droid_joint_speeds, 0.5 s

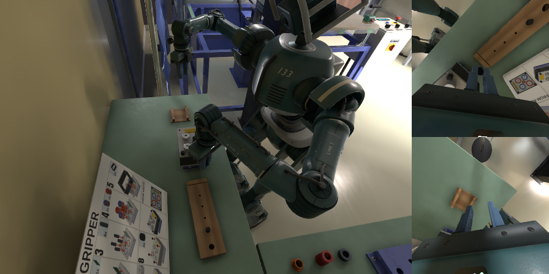R joints 119 89 -109 127 -82 98 97, 317 -370 181, -1 1 -100, -85 -52 0, 34. L joints 84 38 -80 109 87 -97 3, 426 133 143, 1 0 -100, 92 38 1, 13. Torso joints 364. Base. Camera 620 505 728, -31 -61 -73, -91 41 4

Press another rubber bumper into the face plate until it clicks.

[0.00, 0.00, 0.00, 0.00, 0.00, 0.00, 0.00, 0.69, 0.11, -0.58, 0.04, -0.05, 0.11, -0.09, 0.56, 1.00, 0.000, 0.000, 0.000, 0.000]
